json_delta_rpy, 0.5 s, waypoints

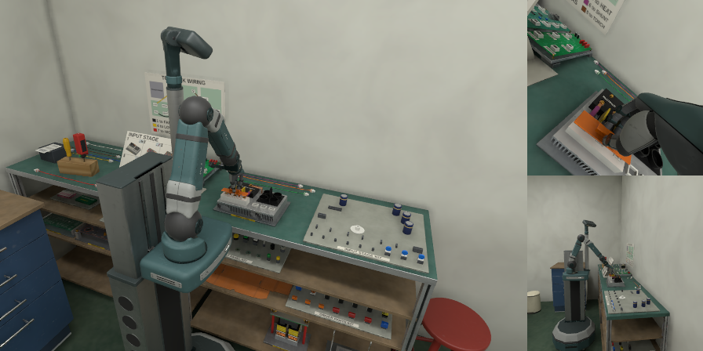R 3 481 114, -6 -2 -100, 0 100 -2, 5, tips 16 35 124, 27 55 125, 5 56 125. Base. Camera 593 -719 867, -32 83 -45, 93 37 4

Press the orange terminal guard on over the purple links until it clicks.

{"arm": {"position": {"x": 0.1, "y": -0.1, "z": -0.3}, "rotation": {"roll": 0.3, "pitch": -0.2, "yaw": 0.1}, "grip": 0.00, "thumb": {"thumb_x": 3.0, "thumb_y": 37.0, "thumb_z": -19.2}, "index": {"index_x": -6.3, "index_y": -15.4, "index_z": -6.6}, "middle": {"middle_x": -0.3, "middle_y": -19.0, "middle_z": -11.1}}}
